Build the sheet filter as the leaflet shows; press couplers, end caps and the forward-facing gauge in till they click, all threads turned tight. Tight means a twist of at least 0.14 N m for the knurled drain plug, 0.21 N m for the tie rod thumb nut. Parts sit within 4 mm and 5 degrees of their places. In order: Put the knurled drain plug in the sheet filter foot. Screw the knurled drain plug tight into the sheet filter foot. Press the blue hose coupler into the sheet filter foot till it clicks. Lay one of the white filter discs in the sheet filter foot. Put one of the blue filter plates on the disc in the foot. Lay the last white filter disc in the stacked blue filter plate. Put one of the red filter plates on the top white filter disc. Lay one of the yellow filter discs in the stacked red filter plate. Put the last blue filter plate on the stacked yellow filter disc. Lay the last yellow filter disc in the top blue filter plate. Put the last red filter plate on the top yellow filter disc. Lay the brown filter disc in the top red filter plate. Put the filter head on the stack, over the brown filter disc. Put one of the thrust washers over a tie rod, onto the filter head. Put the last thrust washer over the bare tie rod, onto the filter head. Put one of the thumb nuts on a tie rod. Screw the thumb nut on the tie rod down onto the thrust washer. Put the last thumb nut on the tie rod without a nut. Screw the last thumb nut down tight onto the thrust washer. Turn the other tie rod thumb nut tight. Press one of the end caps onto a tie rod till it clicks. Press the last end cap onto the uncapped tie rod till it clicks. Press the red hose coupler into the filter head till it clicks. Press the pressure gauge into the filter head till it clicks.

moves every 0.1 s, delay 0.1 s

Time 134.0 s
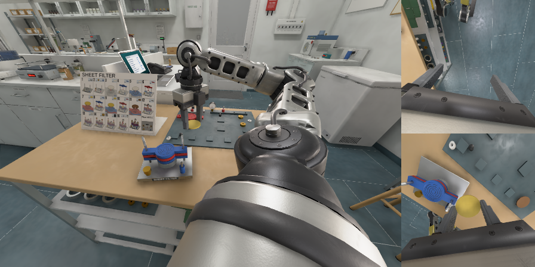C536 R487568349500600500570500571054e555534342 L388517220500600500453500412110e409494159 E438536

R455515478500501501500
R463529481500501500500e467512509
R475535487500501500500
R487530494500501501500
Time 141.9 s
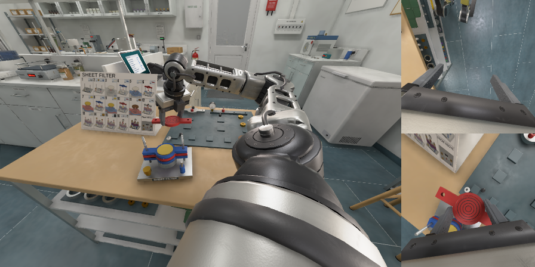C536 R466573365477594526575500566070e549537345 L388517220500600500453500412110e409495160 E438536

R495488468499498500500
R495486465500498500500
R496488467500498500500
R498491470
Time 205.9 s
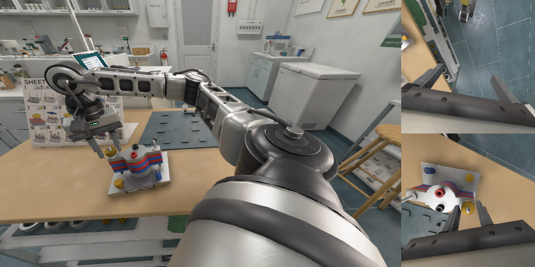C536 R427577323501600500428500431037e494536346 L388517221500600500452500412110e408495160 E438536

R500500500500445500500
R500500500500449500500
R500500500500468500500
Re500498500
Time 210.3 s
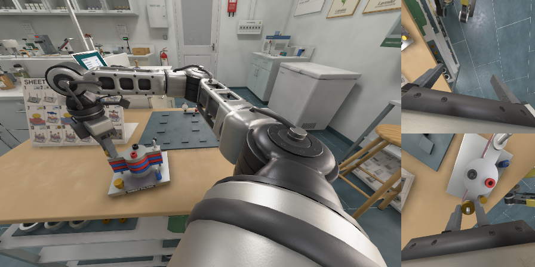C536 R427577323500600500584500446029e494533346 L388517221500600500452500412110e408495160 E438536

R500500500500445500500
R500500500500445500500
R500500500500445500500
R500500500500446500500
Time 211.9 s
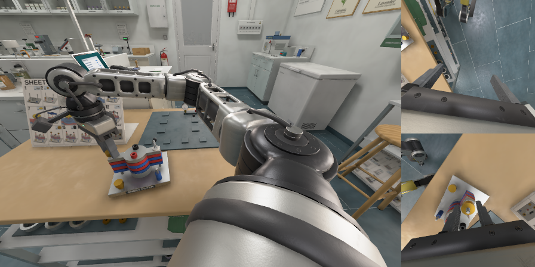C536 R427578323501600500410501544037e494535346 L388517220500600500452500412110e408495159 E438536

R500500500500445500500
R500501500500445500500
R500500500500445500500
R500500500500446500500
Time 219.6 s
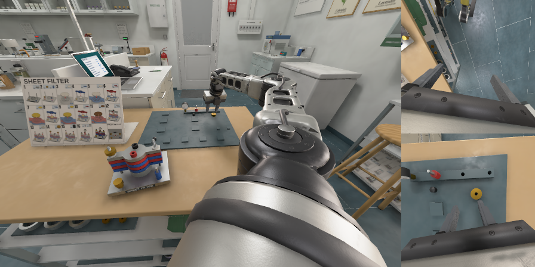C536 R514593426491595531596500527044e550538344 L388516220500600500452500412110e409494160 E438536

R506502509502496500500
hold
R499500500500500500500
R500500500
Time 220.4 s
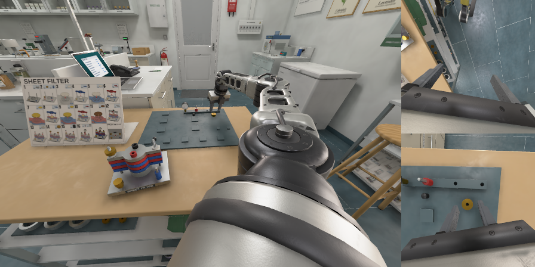C536 R518595431489594532594500533044e548538345 L388516221500600500452500412110e409494160 E438536

R497519502
R498516501
R499510500
hold
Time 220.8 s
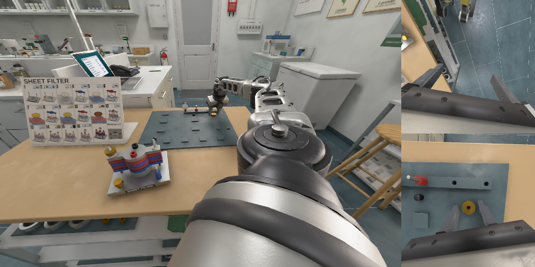C536 R517602432489594532594500533044e545540346 L388516221500600500452500412110e409494160 E438536

R501500500
hold
R500500500500500500460
R500500500500500500460
R500500500500500500465
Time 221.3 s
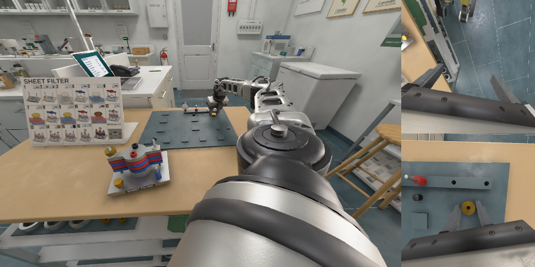C536 R517602432489594532594500533029e545540346 L388516221500600500452500412110e409494160 E438536

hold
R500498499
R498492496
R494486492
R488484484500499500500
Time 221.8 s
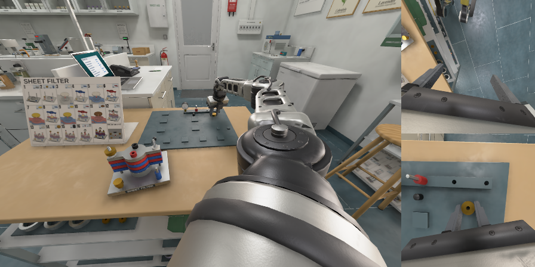C536 R517601431489594532594500533029e546539346 L388516220500600500452500412110e409494160 E438536

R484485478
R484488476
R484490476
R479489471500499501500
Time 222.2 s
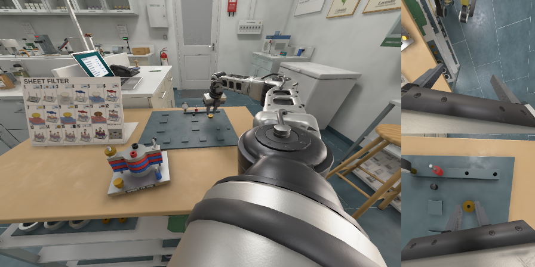C536 R511595423489594533594499534029e553537343 L388516220500600500452500412110e409494160 E438536

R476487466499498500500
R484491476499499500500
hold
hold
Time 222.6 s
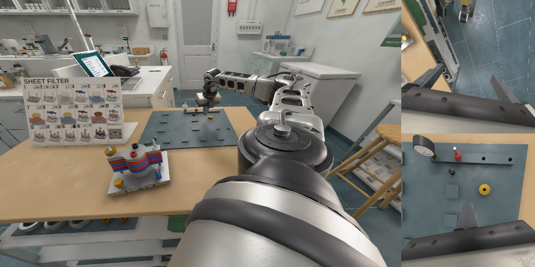C536 R502590411488594532594500535000e558536340 L388516221500600500452500412110e409494160 E438536

hold
R500499500500500500540
R500495500499501500540
R502492501497503499540
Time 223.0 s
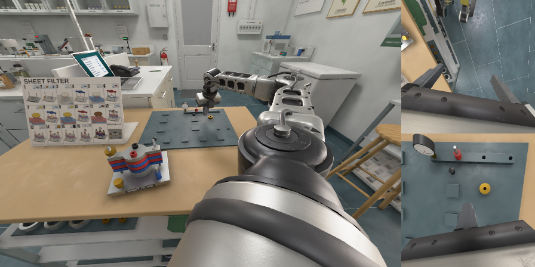C536 R502590411488594532594500535000e558536340 L388516221500600500452500412110e409494160 E438536

R506497508496505498516
R511505517494507498500
R516512524492509498500
R518515527492510498500
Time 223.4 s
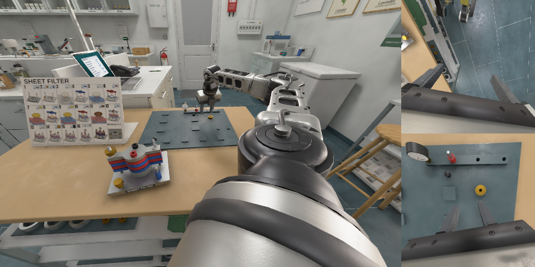C536 R505589415492596527596500528044e553537343 L388516220500600500452500412110e409494160 E438536

R515513521494508498500
R509508513496505499500
R505504506498502499500
hold
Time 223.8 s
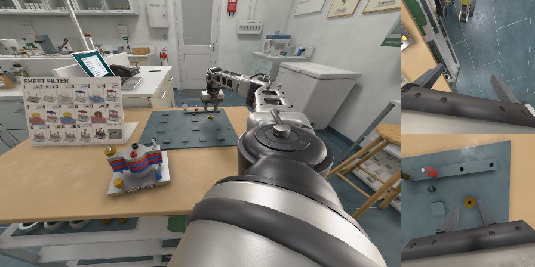C536 R511594423496598518599501517044e542539347 L388516220500600500452500412110e409494160 E438536

hold
hold
R500508500500501500500
R500517500
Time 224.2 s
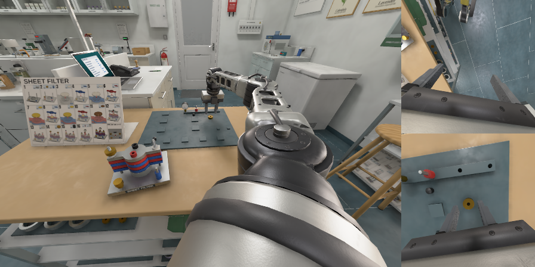C536 R512595424497598517599500517044e541539348 L388516220500600500452500412110e409494160 E438536

R500520500
R500516500
R500509500
hold
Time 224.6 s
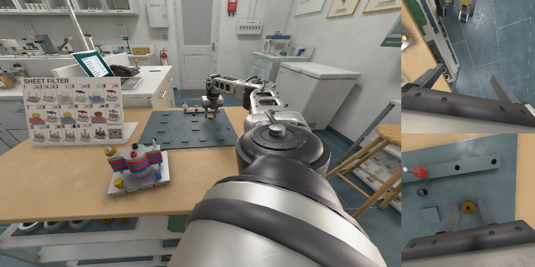C536 R512602424497599517599500516044e540541348 L388516221500600500452500412110e409494160 E438536

hold
hold
R499500500500500500460
R500500500500500500460
R500500500500500500465
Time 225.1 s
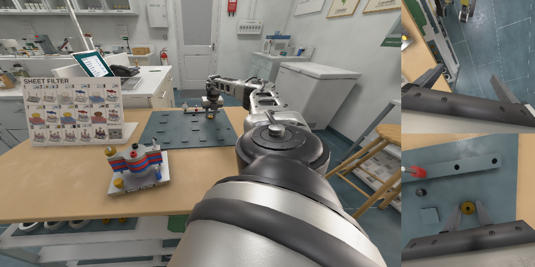C536 R512603424497598517599500516029e540541348 L388516221500600500452500412110e409494160 E438536

hold
R499496498
R496490493
R490484483500499500500
R483481470
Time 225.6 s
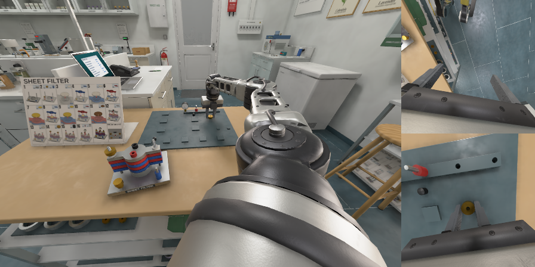C536 R511601422497598517599500516029e542540347 L388516220500600500452500412110e409494160 E438536

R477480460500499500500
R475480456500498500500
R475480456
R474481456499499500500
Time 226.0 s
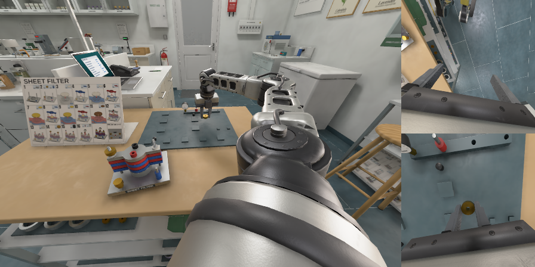C536 R502592407497598518598500518029e552537343 L388516221500600500452500412110e409494160 E438536

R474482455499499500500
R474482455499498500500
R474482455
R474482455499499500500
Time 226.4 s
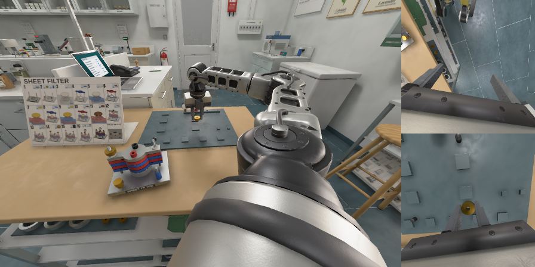C536 R491584388497598518598500520029e555536342 L388516221500600500452500412110e409494160 E438536

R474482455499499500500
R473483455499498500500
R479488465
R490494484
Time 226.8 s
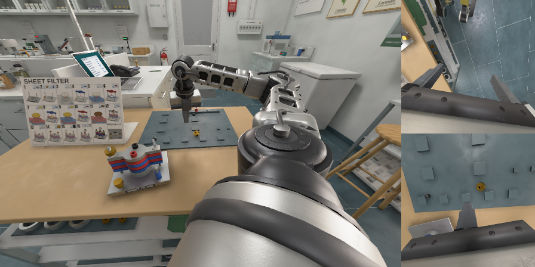C536 R479577369496598518598500522000e551536344 L388516221500600500452500412110e409494160 E438536

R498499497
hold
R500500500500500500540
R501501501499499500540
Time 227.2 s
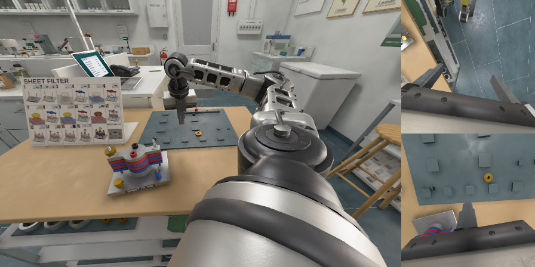C536 R477575365496598517597500522000e549537345 L388516221500600500452500412110e409494160 E438536

R502503502496496499529
R505507505492493498500
R506510507490490497500
R508512508488488496500
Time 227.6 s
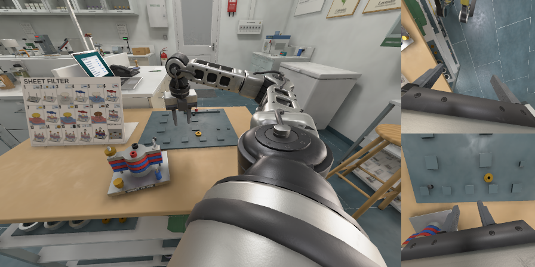C536 R478577366497599511596500528041e549537345 L388516220500600500452500412110e409494160 E438536

R508512508487487495500
R508512508488488494500
R509512508489488493500
R509512508489488493500
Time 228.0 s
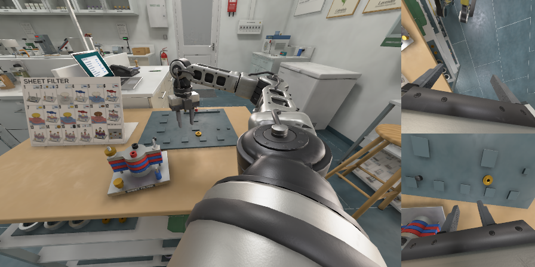C536 R481582369504600493589500545041e545538346 L388516221500600500452500412110e409494160 E438536

R509511509489488493500
R510511509489488492500
R510511509490487492500
R510511510490487491500
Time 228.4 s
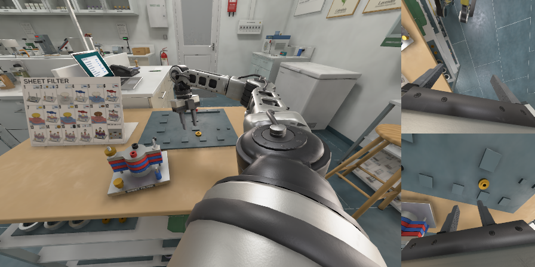C536 R486587373517596478580500560041e538540348 L388516220500600500452500412110e409494160 E438536

R510511510490488490500e475499505
R510511510491488490500e476491504
R510510510492487490500e474488503 Le500500500
R510510510492487490500e473491502
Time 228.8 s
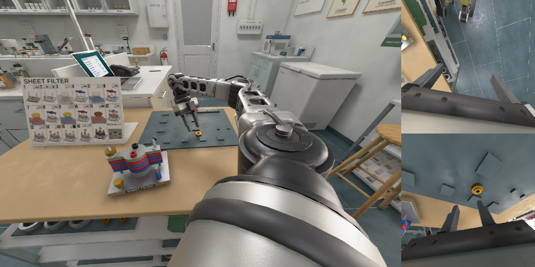C536 R490592377535588468567500574041e528540350 L388516221500600500452500412110e409494160 E438536

R510509511493488490500e471494501 Le501499500
R508507509495491491500e476498501
R505505507497494494500e483500500
R503503504499496497500e492500499
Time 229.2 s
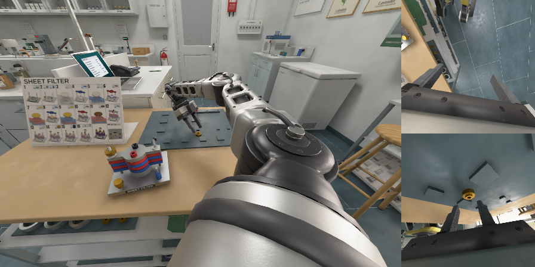C536 R494595381552579466554500584041e516537351 L388516221500600500452500412110e409494160 E438536

Re499500500
R501500500500500500500
hold
R500500500
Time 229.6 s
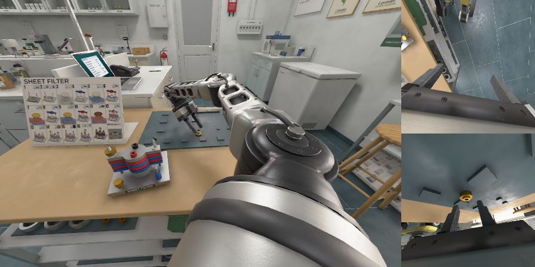C536 R495596382555577467551500586041e514538350 L388516220500600500452500412110e409494160 E438536

R500506499
R500514499
R500516499
R500513500
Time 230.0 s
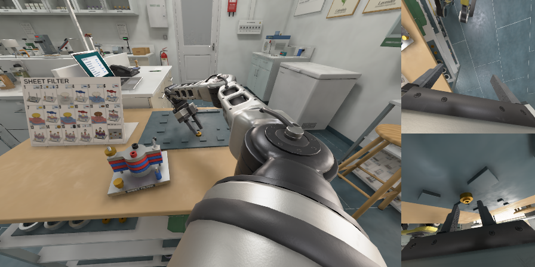C536 R495599382555577467551500586041e514539350 L388516221500600500452500412110e409494160 E438536

R500508500
R500503500500500500500
hold
hold
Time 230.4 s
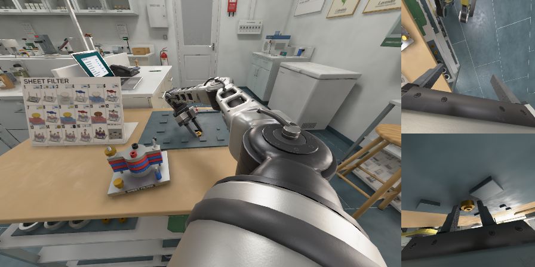C536 R495602382555577467551500586041e513540350 L388516221500600500452500412110e409494160 E438536

R500500500500500500460
R500500500500500500460
R500500500500500500490
R500500500500500500490
R500500500500500501490
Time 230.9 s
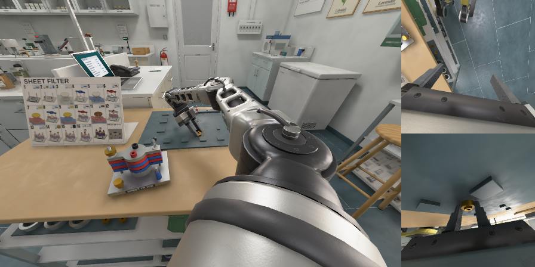C536 R495602382555577467551500586029e513540350 L388516221500600500452500412110e409494160 E438536

R500498501502498503500
R499497501504496506500
R498494502505494510500
R497493502506493513500
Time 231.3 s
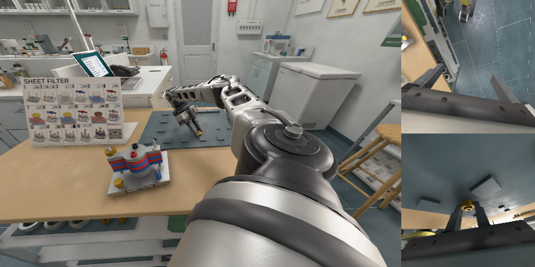C536 R495602382551581472548500588029e517539351 L388516220500600500452500412110e409494160 E438536

R496492503506492514500
R494492503506492515500
R493492503506492515500
R491493502505492515500
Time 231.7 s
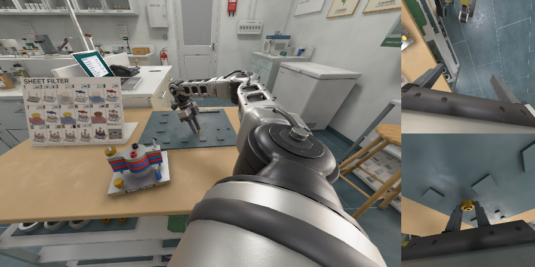C536 R493598384535593486537500593029e530536350 L388516220500600500452500412110e409494160 E438536

R489495503505492515500
R488497503505492516500
R487498503504491516500
R486498503503491516500
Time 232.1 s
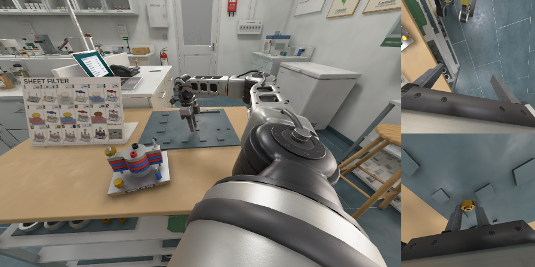C536 R488596385514599497525500597029e539536348 L388516221500600500452500412110e409494160 E438536

R486499502503492516500
R486500502502492516500
R486500502502492516500
R486500502501492516500
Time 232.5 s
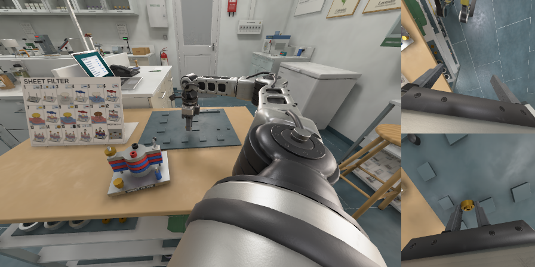C536 R482596386490600501512500599029e546537346 L388516221500600500452500412110e409494160 E438536

R487500501501492516500
R487500501500491517500
R486500500500491517500
R486500500499492516500
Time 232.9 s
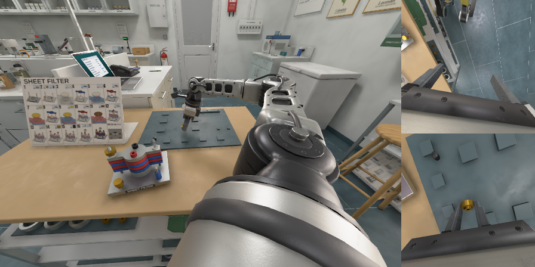C536 R476596387466594499499501600029e551538344 L388516221500600500452500412110e409494160 E438536

R487501500499492516500
R488501500498492516500
R490503500498492516500
R491505499498491516500
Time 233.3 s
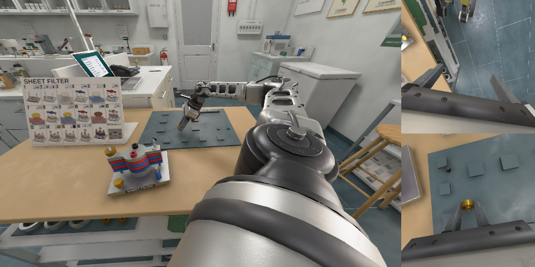C536 R470597386443582491485501599029e553539343 L388516221500600500452500412110e409494160 E438536

R494506498497491516500
R497506498496492515500
R498504499497494513500
R498504499498496509500
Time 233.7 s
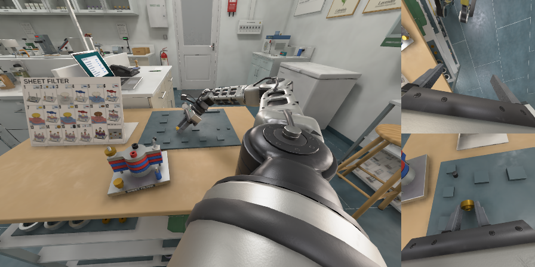C536 R468599386430569481475501597029e551539344 L388516220500600500452500412110e409494160 E438536

R499506499499498504500
R500506500
hold
R500501500
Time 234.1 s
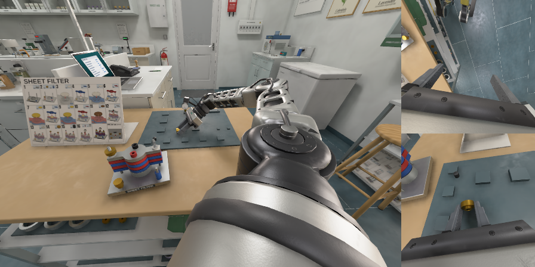C536 R468602386427564479472501596029e549540344 L388516220500600500452500412110e409494160 E438536

hold
hold
R500500499500500500515
hold
hold
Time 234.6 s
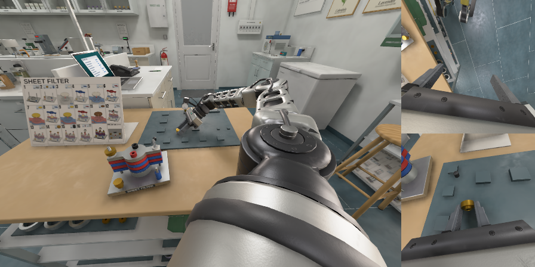C536 R468602386427565479472501596042e549540344 L388516220500600500452500412110e409494160 E438536

hold
R500500500501500499500
R500500500502500496500
R500500500502500492500
